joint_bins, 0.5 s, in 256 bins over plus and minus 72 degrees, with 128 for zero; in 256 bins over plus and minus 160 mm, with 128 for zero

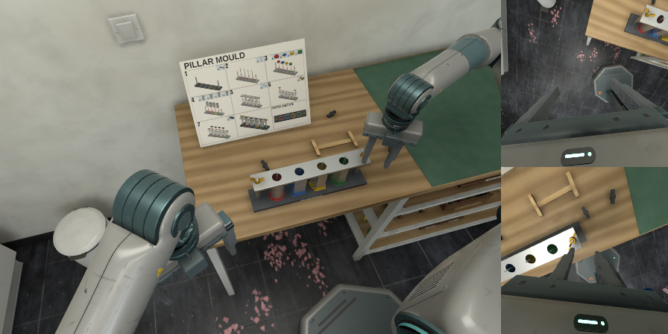R joints 96 50 -89 139 -84 91 -35, 410 -213 144, 0 0 -100, -83 -55 0, 49. L joints 113 67 -76 126 -60 112 -115, 402 359 330, 0 0 -100, 0 -100 0, 128. Torso joints 699. Base. Camera 206 358 897, 46 -31 -83, -61 -79 -5

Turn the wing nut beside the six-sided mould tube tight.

126 134 129 116 127 130 87 99 128 128 128 128 128 128 128 255 128 128 128 128
